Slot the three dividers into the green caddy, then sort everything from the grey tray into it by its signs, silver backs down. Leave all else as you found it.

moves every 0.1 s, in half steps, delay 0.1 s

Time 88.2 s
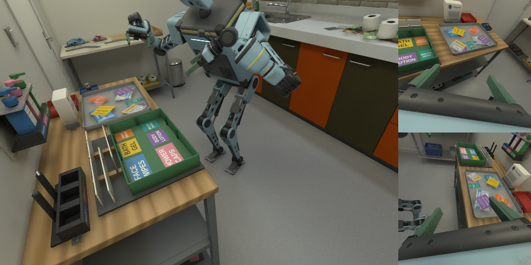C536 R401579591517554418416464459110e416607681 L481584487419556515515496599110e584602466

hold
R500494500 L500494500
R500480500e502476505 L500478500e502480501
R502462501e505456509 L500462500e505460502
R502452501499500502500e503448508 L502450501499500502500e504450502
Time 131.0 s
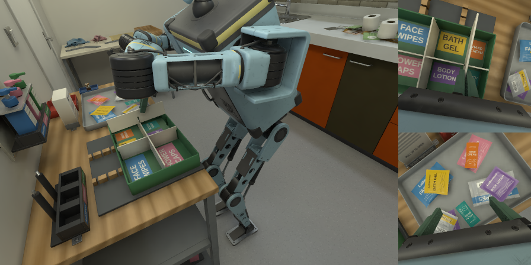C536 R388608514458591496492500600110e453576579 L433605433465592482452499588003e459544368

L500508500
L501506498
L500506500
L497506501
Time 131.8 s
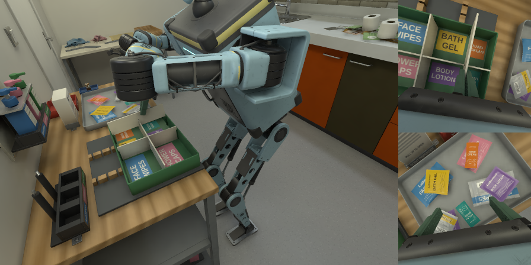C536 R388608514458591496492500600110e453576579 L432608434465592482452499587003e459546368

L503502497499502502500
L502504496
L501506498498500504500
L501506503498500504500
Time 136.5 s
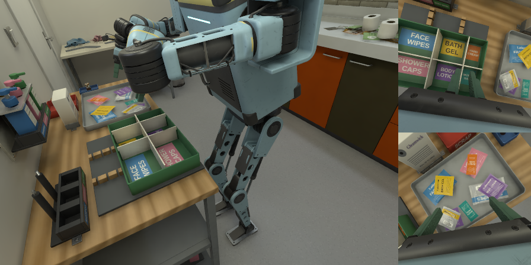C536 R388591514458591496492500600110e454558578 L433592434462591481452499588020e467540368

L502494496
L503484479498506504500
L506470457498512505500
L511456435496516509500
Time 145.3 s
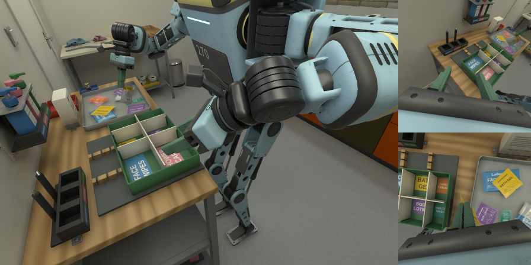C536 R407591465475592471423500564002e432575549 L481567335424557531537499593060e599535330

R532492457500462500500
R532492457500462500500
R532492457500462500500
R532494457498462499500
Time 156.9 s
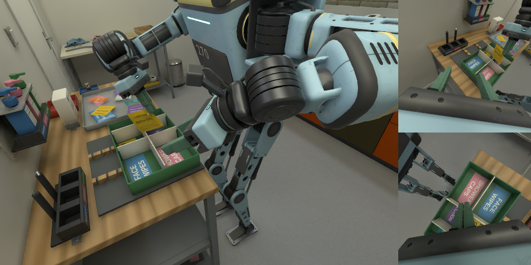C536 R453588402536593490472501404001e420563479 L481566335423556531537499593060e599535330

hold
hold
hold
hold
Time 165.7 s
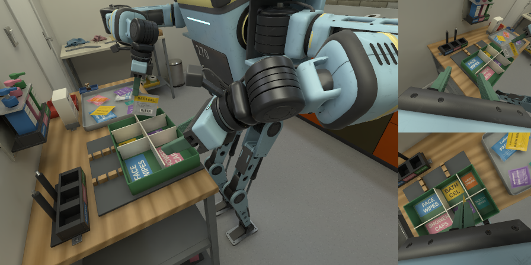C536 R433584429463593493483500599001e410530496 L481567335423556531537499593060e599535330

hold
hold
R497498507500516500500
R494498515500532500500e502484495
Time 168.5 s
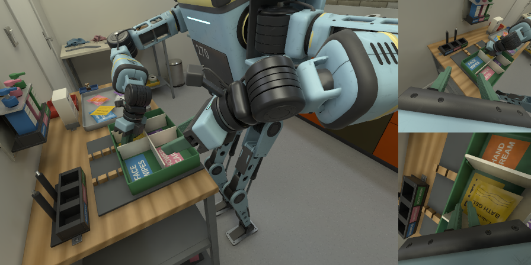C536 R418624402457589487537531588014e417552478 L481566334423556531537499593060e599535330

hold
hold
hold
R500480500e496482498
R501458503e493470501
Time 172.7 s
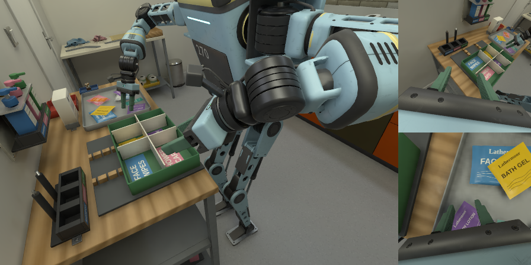C536 R398628481478592469417499556047e429538563 L481566334423556531537499593060e599535330

R500520500
R500514500
hold
hold
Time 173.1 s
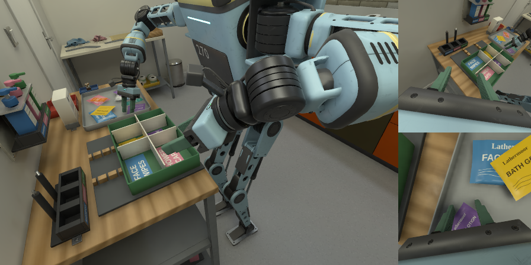C536 R397632481478592469417499556047e428541561 L481566335423556531537499593060e599535330

R502502501
R502500501500500500460
R501500503500500500460
R502500501500500500460
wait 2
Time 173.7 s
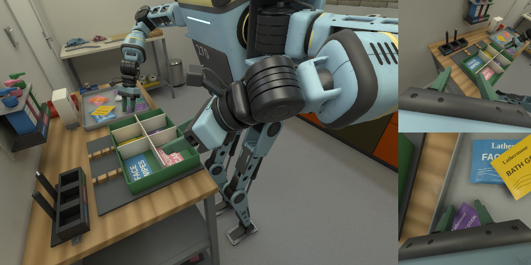C536 R398632481478592468417499556047e428541561 L481566335423556531537499593060e599535330

hold
R500500500500500500460
R499500502500500500490
R499500502500500500492
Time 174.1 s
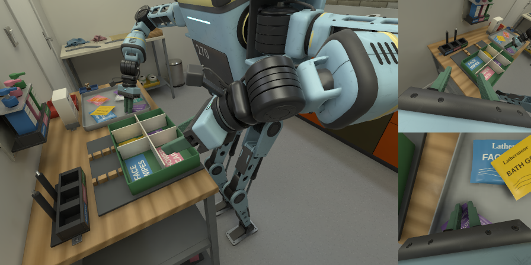C536 R398632481478592468417499556012e428541561 L481566335423556531537499593060e599535330

R500500500500500500491
R500500500500500500492
hold
R500500500500500500495
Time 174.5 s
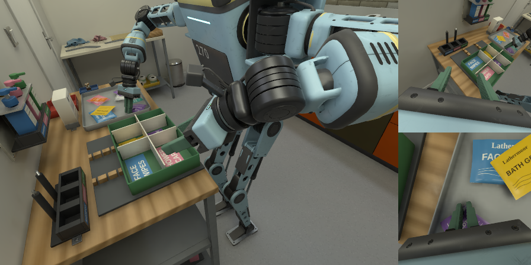C536 R398632481478592468417499556008e428541561 L481566335423556531537499593060e599535330

hold
hold
hold
hold
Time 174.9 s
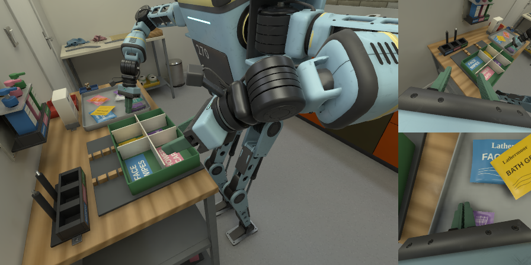C536 R398632481478592469417499556003e429541561 L481566335423556531537499593060e599535330

hold
R498502499
hold
hold
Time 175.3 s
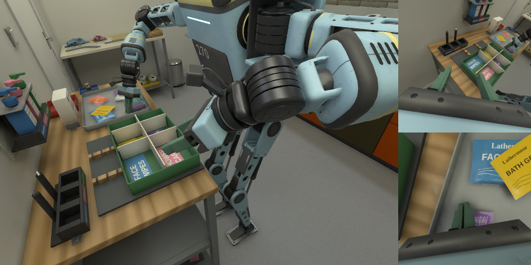C536 R398632481478592469417499556002e429541561 L481566335423556531537499593060e599535330

hold
hold
hold
hold
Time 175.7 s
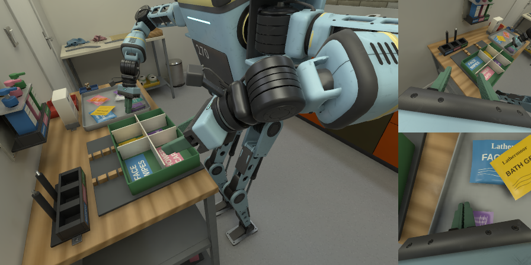C536 R398632481478592469417499556002e428541561 L481566335423556531537499593060e599535330

hold
hold
hold
hold
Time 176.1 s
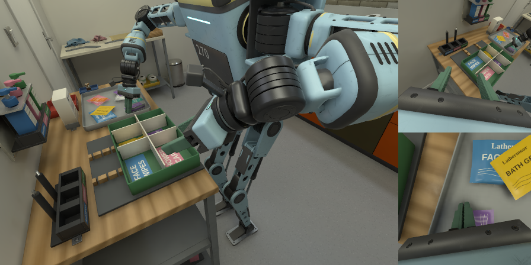C536 R398632481478592469417499556002e429541561 L481566335423556531537499593060e599535330

hold
hold
hold
hold
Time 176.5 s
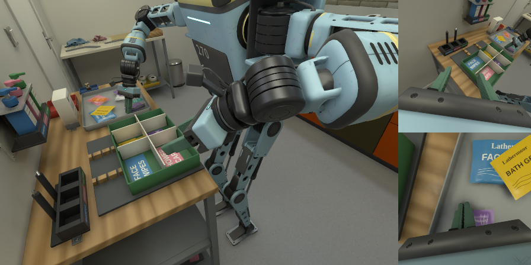C536 R398632481478592469417499556002e429541561 L481566335423556531537499593060e599535330

hold
hold
hold
hold
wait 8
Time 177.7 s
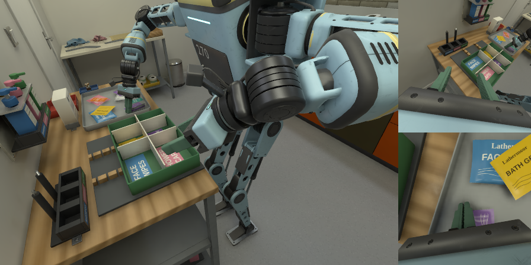C536 R398632481478592469417499556002e429541561 L481566335423556531537499593060e599535330

hold
hold
hold
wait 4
R500486500
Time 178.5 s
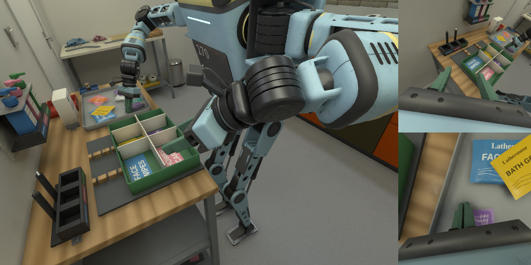C536 R398632481478592469417499556002e429541561 L481566335423556531537499593060e599535330

R500468500
R501448503
R504436506
R505424509
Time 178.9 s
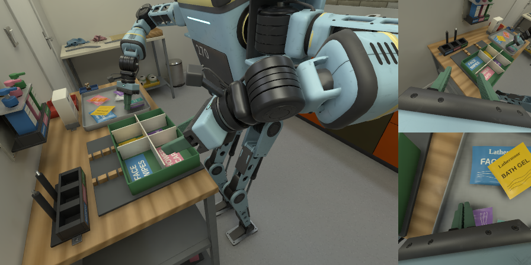C536 R398625482478592468417499556002e430539564 L481566335423556531537499593060e599535330

R507418510
R509416504
R514418493500498500500e512474512
R522422470500496500500e494476493
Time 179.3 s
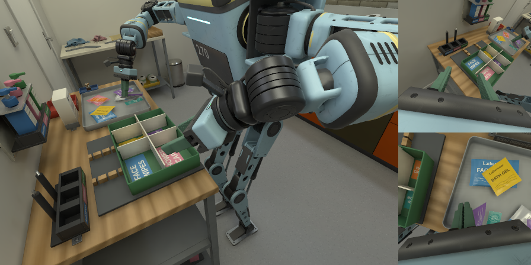C536 R400607483478592468417499556002e436535570 L481566335423556531537499593060e599535330

R530430447501492498500e474478474
R538444429501490498500e456472455
R541458417501490498500e446470439
R543468412501490498500e443472425
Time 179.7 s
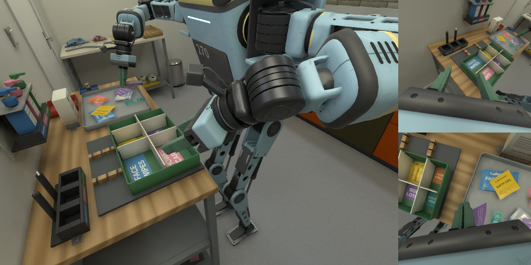C536 R406592473480592467414499551002e432529565 L481567335423556531537499593060e599535330

R544476410500490500500e445474415
R550486411498488499500e451476413
R556492413498488499500
R563492416500490500500
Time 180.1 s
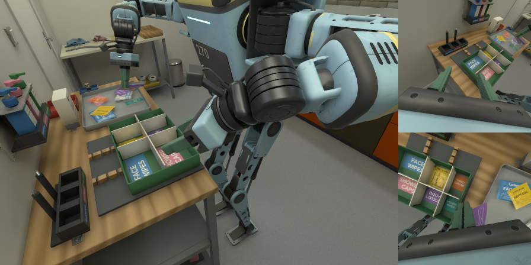C536 R416586453483592466410500544002e419523547 L481567335423557531537499593060e599535330

R568498425500490500500
R568500429500488500500e476488404
R567502436500490500500e483488405
R567504442500490500500e489492410
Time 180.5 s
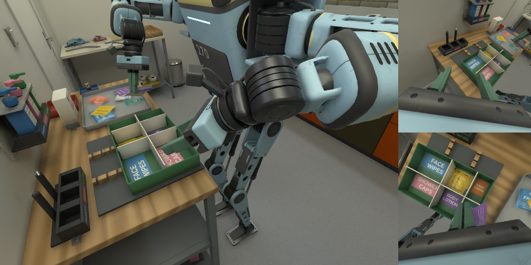C536 R430586435486593465407500537002e412520525 L481566335423557531537499593060e599535330

R564506447500490500500e493500416
R551504459498492499500e498500434
R536504472498494499500
R520500485
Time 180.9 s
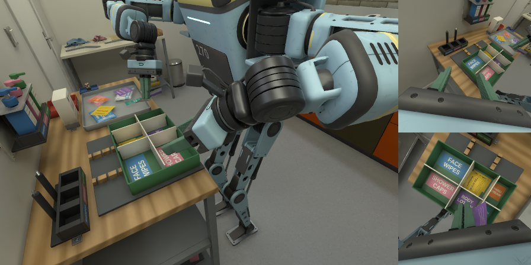C536 R444587423488593464405500530002e410519507 L481567334423557531537499593060e599535330

hold
hold
hold
hold
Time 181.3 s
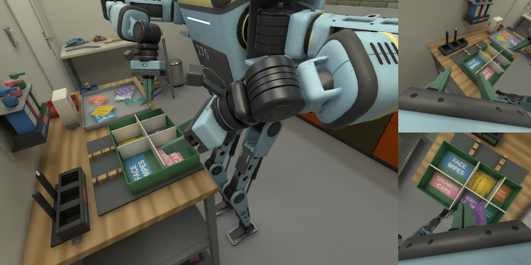C536 R446587421489592463404500529002e410519504 L481566335423556531537499593060e599535330

hold
hold
hold
hold
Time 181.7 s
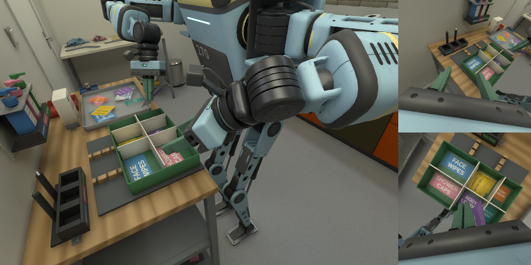C536 R446587422489592463404500529002e410519504 L481566335423556531537499593060e599535330

hold
hold
hold
hold
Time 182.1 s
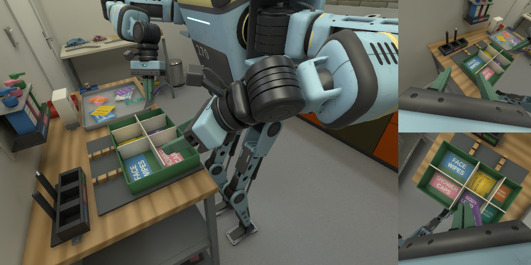C536 R446587422489592463404500529002e410519504 L481566335423556531537499593060e599535330

hold
hold
hold
hold
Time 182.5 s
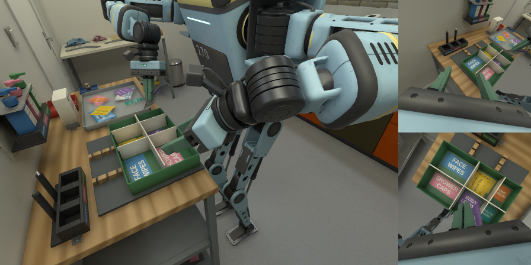C536 R446587422489592463404500529002e410519504 L481566335423556531537499593060e599535330

hold
R496502500500508500500
R494504499500516500500
R489508500500526500500
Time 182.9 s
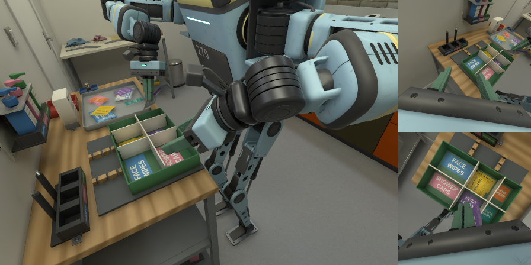C536 R446587422488592463405500531002e410519504 L481566335423556531537499593060e599535330

R485510500499532502500
R485510500499536502500
R485510500500536500500e503502477
R485510500500536500500
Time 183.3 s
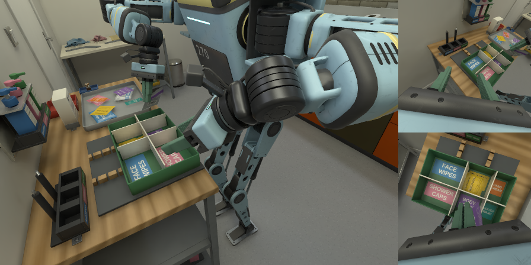C536 R443589422479592467415499552002e410521500 L481566335423556531537499593060e599535330

R485510500499536502500
R486512503499538502500
R486512503500538500500
R487512501500536500500
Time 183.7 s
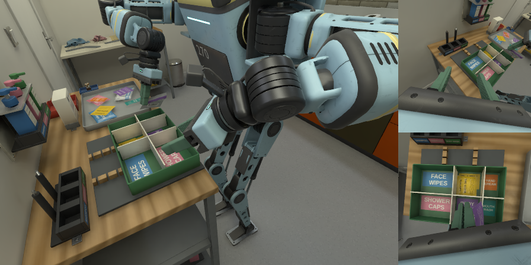C536 R440591422470592473433500574002e411523496 L481566335423556531537499593060e599535330

R487514501499534502500e503506479
R488528501499530502500e503514479
R492546503500522500500e501530483
R498564504500512500500e500542485
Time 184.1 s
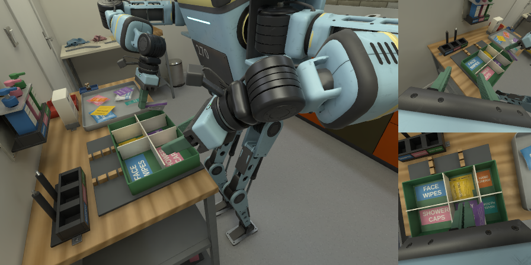C536 R437595422464591481454500589002e411525491 L481566335423556531537499593060e599535330

R502570501500504500500e501544487
R504566500e503542488
R505560498e504538491
R504552495e505534489
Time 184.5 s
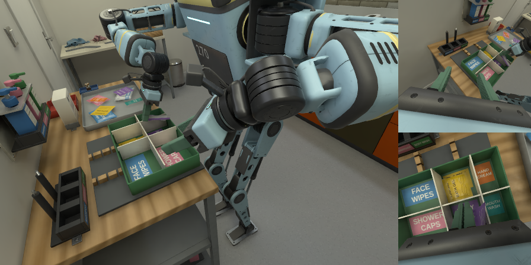C536 R437610422463591484459500591002e412535488 L481566335423556531537499593060e599535330

R503544493
R506538492
R505532489
R505530489
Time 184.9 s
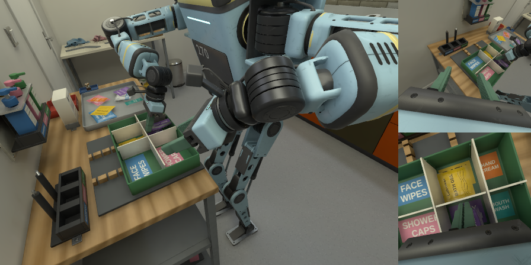C536 R438620421463591484459500591002e413542485 L481567334423557531537499593060e599535330

R506524492500500500512
R504514495
R501504498
hold
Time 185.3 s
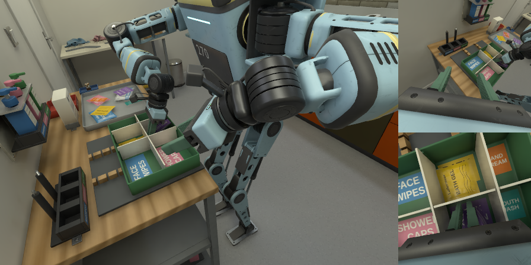C536 R438625419463591484459500591014e414546483 L481566335423556531537499593060e599535330

hold
hold
hold
R500480500
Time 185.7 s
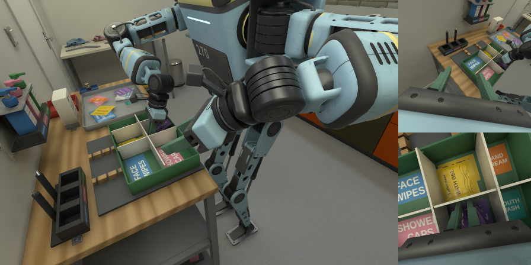C536 R438625419463591484459500591014e414546483 L481566335423556531537499593060e599535330

R504454502e495468502
R512428507e494450504
R515412515500498500507e492444514
R496422535500492500500e485446544
